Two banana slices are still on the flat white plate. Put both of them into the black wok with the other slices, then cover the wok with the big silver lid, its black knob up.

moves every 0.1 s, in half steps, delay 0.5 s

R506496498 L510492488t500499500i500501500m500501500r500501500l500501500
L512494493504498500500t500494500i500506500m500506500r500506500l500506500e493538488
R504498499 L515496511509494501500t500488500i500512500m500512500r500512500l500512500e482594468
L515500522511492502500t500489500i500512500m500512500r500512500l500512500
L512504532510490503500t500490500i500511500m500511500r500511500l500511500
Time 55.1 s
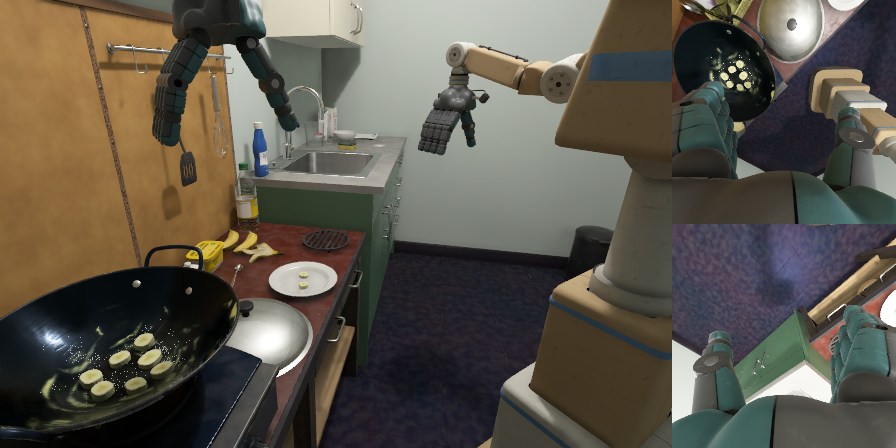C522 R595552561500600499415500448157t500404681i543593684m514593684r486593684l457593684e645501496 L459515395500600499586501552156t500597680i543407683m514407683r486407683l457407683e500424326

R504496499 L511506545511488500500t500490499i500511500m500511500r500511500l500511500
L510510556510488498500t500490499i500511500m500511500r500511500l500511500
L508514572510486498500t500490500i500511500m500511500r500511500l500511500
L507516592507482497500t500489500i500511500m500511500r500511500l500511500
L505518603507480497500t500489500i500511500m500511500r500511500l500511500
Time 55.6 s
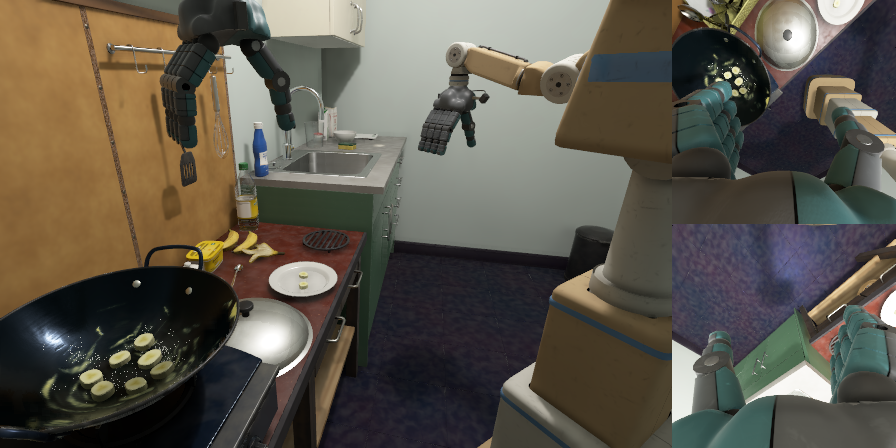C522 R595552561500600499415500448157t500404681i543593684m514593684r486593684l457593684e645501496 L460516401499600506582498557138t500584681i543421684m514421684r486421684l457421684e497441322

L505518609506480498500t500489500i500511500m500511500r500511500l500511500
L507516609505482496500t500489500i500511500m500511500r500511500l500511500
L509516610505482496500t500489500i500511500m500511500r500511500l500511500
L510516605504480499500t500489500i500512500m500512500r500512500l500512500
L510514605502480499500t500489500i500512500m500512500r500512500l500512500
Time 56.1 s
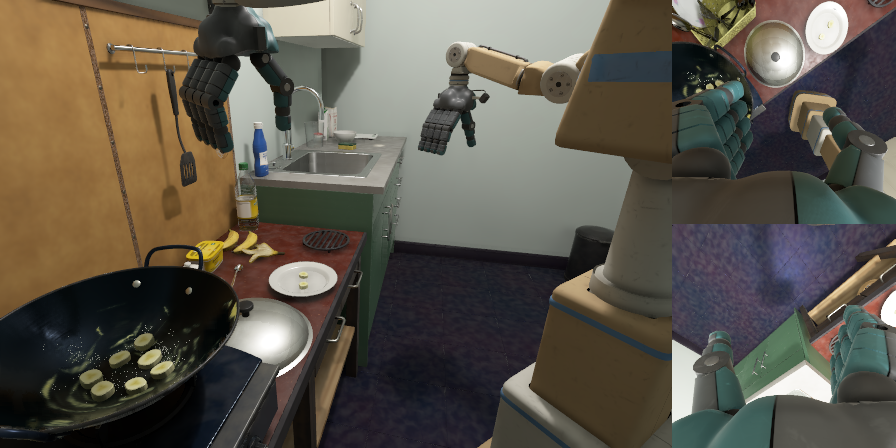C522 R595552561501600500415500448157t500404681i543593684m514593684r486593684l457593684e645501496 L460521423500599514572490569107t500570681i543437684m514437684r486437684l457437684e491480341

L511510607502480499500t500489500i500512500m500512500r500512500l500512500
L514508610500480500500t500489500i500513500m500513500r500513500l500513500
L518506611496480500500t500488500i500513500m500513500r500513500l500513500
L523502611491480499500t500488499i500512499m500512499r500512499l500512499
L528496607488480502500t500488500i500506500m500506500r500506500l500506500
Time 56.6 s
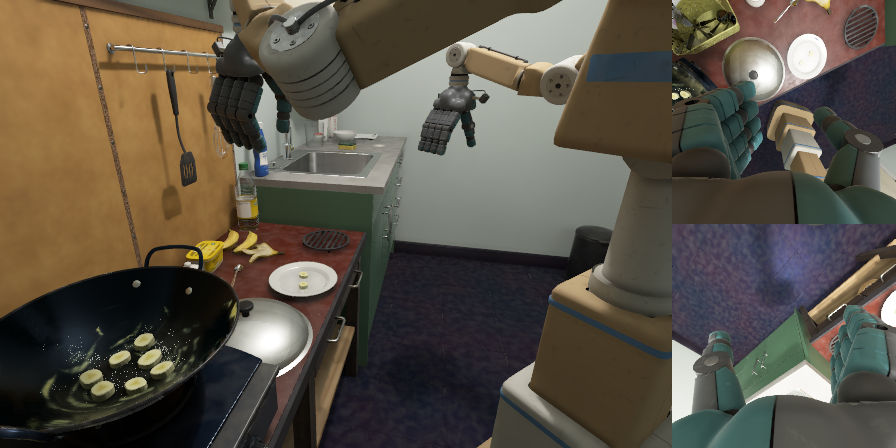C522 R595552561500600500415500448157t500404681i543593684m514593684r486593684l457593684e646502496 L460526453501599517557485581076t500556681i543455684m514455684r486455684l457455684e496497376

L536492606488478502500t500487500i500504500m500504500r500504500l500504500
L538492595489480504500t500488500
L536492578491484505500t500496498i500504499m500504499r500504499l500504499
L532492563493486505500t500498500i500501500m500501500r500501500l500501500
L527492543498488505500t500498500i500501500m500501500r500501500l500501500
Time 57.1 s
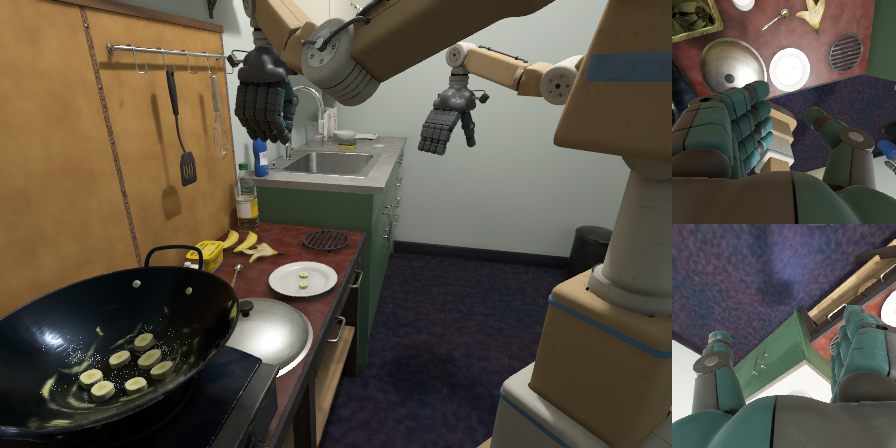C522 R595552561501600499415500448157t500404681i543593684m514593684r486593684l457593684e645502496 L464529483501599511540490591043t500541681i543472684m514472684r486472684l457472684e506491410

L523492526500492504500t500490498i500503499m500503499r500503499l500503499
Lt500497500i500499500m500499500r500499500l500499500
Li500499500m500499500r500499500l500499500
L508496488t500501501
hold
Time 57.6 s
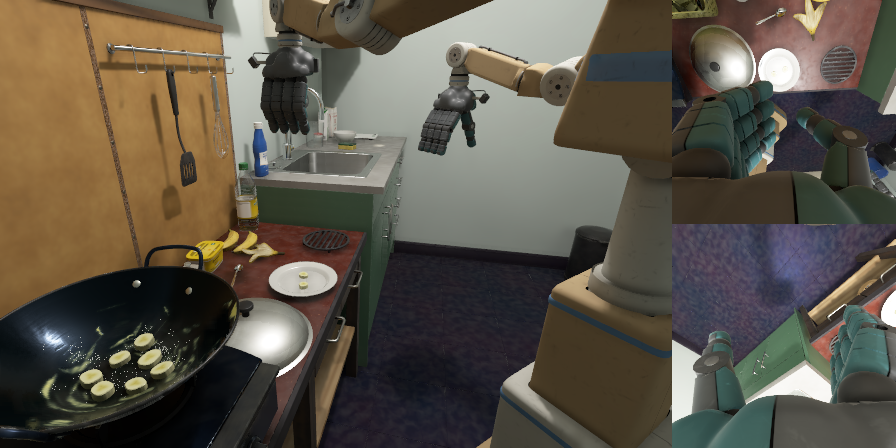C522 R595552561500600499415500448157t500404681i543593684m514593684r486593684l457593684e646502495 L471528504499600502525499597032t500532680i543475684m514475684r486475684l457475684e518472433

hold
L510496488
R503500497 L510500488
R503508497e489494506 L510508488e505492509
R502516495e489504506 L510514488e505502509
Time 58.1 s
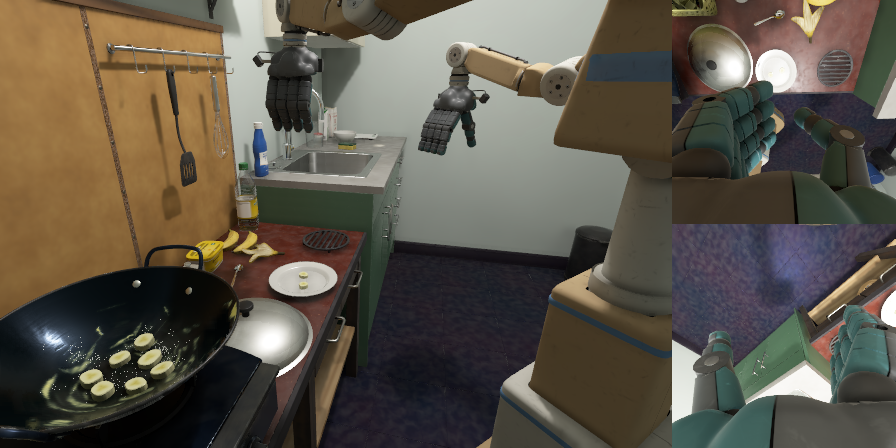C522 R595552561500600499415500448157t500404681i543593684m514593684r486593684l457593684e646502495 L472528507498600502524499597029t500529680i543475683m514475683r486475683l457475683e519468435

R502522495e489508506 L510522486e505504509
R503524497e489510506 L508524488e506504511
R503532497e490518508 L508532488e506510511
R503538497e490524508 L509536490e506516511
R503542497e489526506 L509540490e506518511
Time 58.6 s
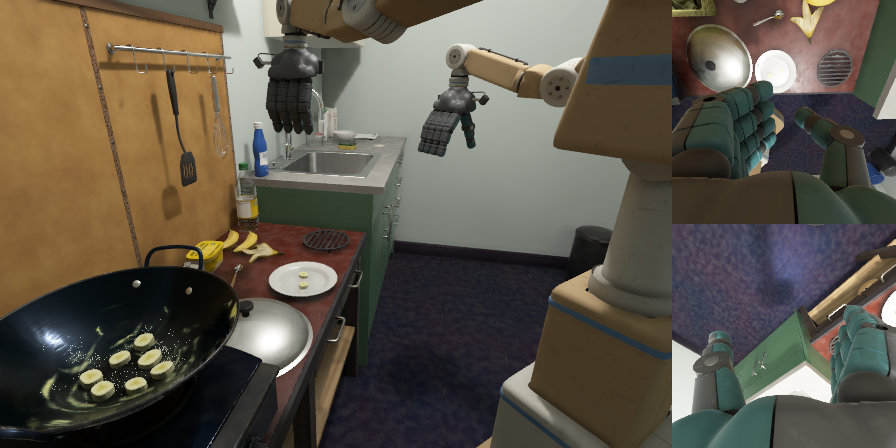C522 R595555561500600499415500448157t500404681i543593684m514593684r486593684l457593684e646505495 L472531507498600502524499597029t500529680i543475683m514475683r486475683l457475683e519472435

R503546497e489528506 L508546488e506520511
R502548495e489528506 L508548488e506520511
R502544495e489528506 L508542488e506520511
R503540497e489526506 L509538490e506520511
R503538497e490526508 L509538490e506518511
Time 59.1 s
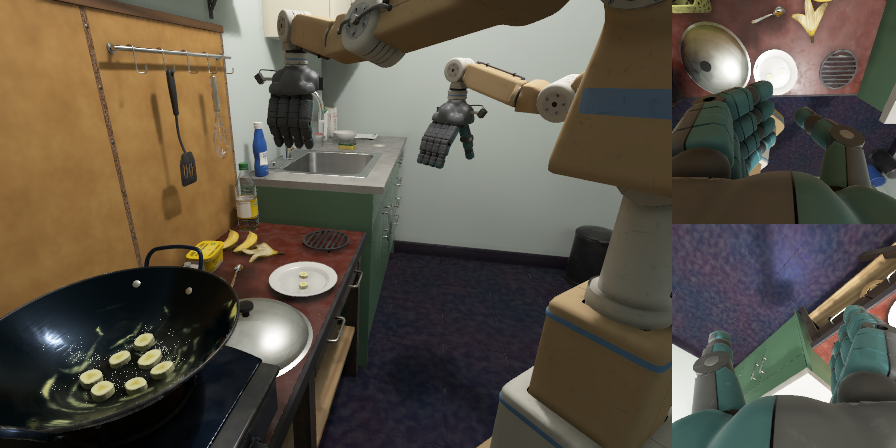C522 R595566561500600499415500448157t500404681i543593684m514593684r486593684l457593684e645515495 L472541507498600502524499597029t500529680i543475683m514475683r486475683l457475683e519483435

R503536497e490526508 L509536490e506518511
R503540497e489528506 L508540488e506522511
R503538497e490526508 L507538489e504520509
R503540497e490526508 L507538489e504520511
R501538497e489526506 L507538491e506520511
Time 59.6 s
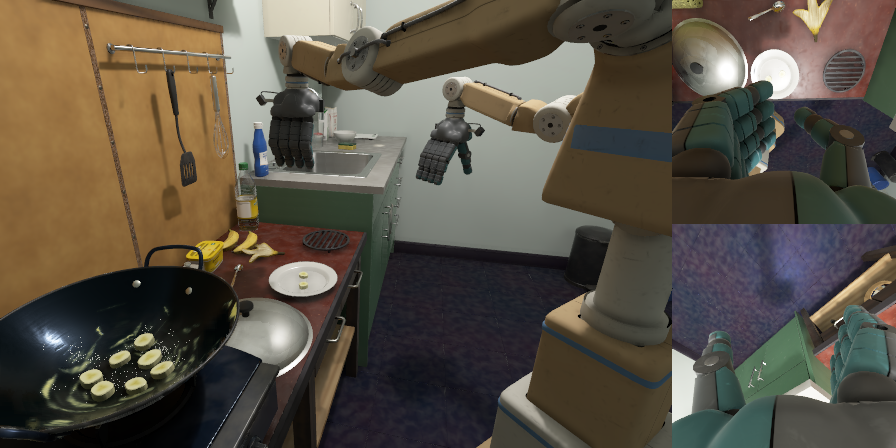C522 R595579561500600499415500448157t500404681i543593684m514593684r486593684l457593684e645527495 L472555507498600502524499597029t500529680i543475683m514475683r486475683l457475683e519495435

R503540497e489528506 L509540490e506522511
R503538497e489528506 L509538490e504522511
R503540497e489528506 L507538491e504522511
R503538497e490528508 L507538491e504522509
R503536497e490526508 L507536491e504522509
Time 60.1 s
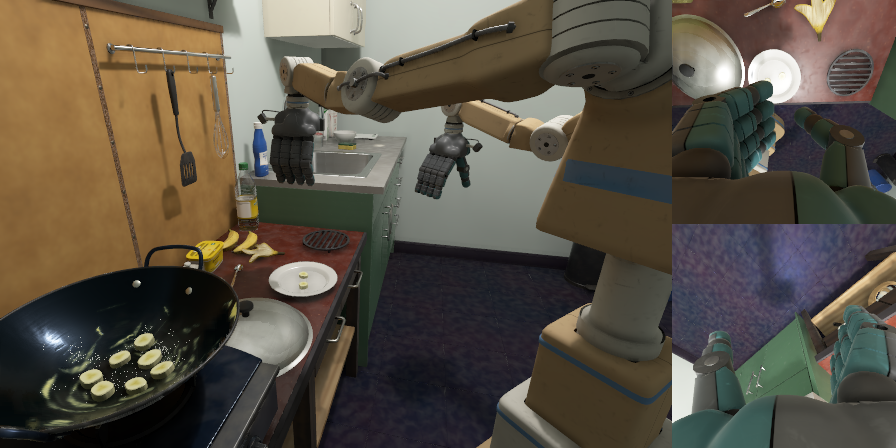C522 R595591561500600499415500448157t500404681i543593684m514593684r486593684l457593684e645539495 L472567506498600502524499597029t500529680i543475683m514475683r486475683l457475683e519508434

R501534497e490526508 L507534491e504520509
R500538496e489528506 L507538491e504522511
R502538495e489528506 L505538492e504524509
R503536497e492528507 L505536492e504522509
R503538497e492528507 L505536492e504524509
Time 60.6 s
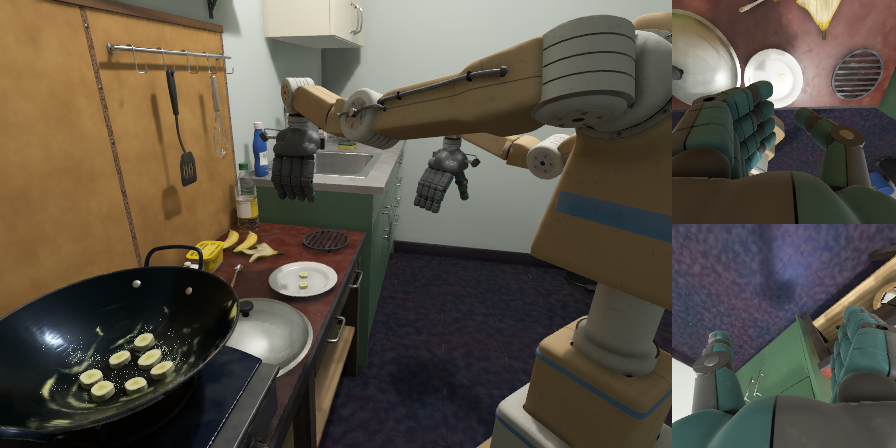C522 R596603561500600499415500448157t500404681i543593684m514593684r486593684l457593684e646551496 L472579506498600502524499597029t500529680i543475683m514475683r486475683l457475683e519521434

R503538497e490528508 L507538491e504524509
R503536497e490528508 L506536493e502522512
R501536497e490530508 L506536493e502524512
R501536497e490530508 L506534493e502526510
R501536497e490530508 L503534492e502526510
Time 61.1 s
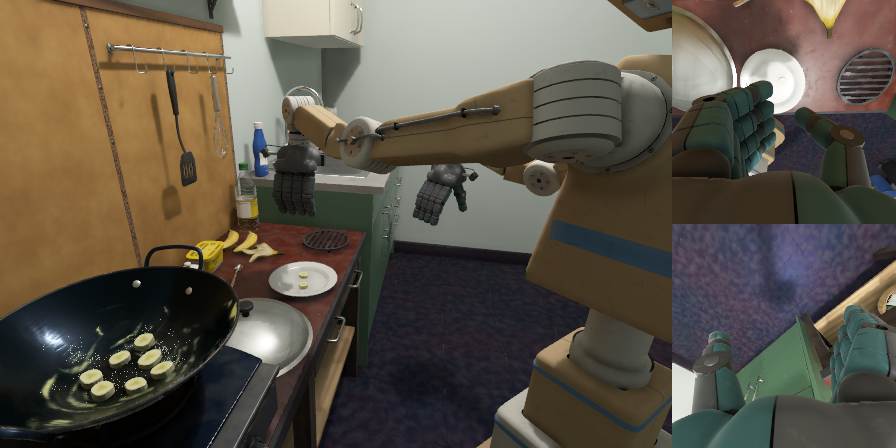C522 R595614561500600499415500448157t500404681i543593684m514593684r486593684l457593684e646563496 L472590506498600502524499597029t500529680i543475683m514475683r486475683l457475683e518534434

R503536497e492532507 L504536494e502526510
R503536497e492532507 L506538493e502528512
R501538497e492532507 L504538494e502528512
R501538497e490532508 L504536494e500528511
R501536497e492532507 L504536494e500528511
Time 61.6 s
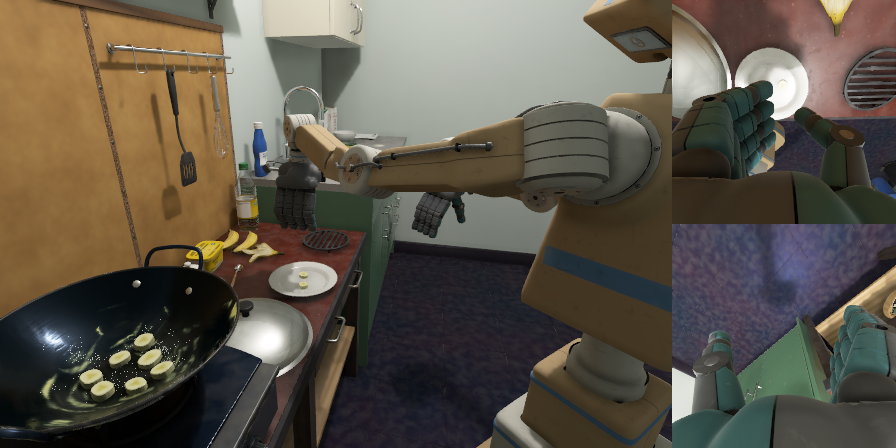C522 R595625561500600499415500448157t500404681i543593684m514593684r486593684l457593684e646575496 L472601506498600502524499597029t500529680i543475683m514475683r486475683l457475683e517547434

R503534497e492532507 L505534496e500528511
R503536497e492532507 L505536496e500530511
R503536497e492532507 L504536494e500530511
R501534497e492532507 L504534494e500530511
R501532497e493532509 L503532497e500530511
